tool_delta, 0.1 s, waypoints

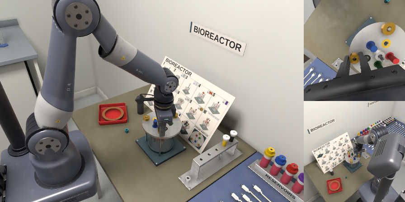R 49 608 619, -1 100 0, -15 0 99, 26. Base. Camera 772, 1 60 80, 100 -2 0

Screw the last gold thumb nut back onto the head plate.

R500500507500500501475 B500500500
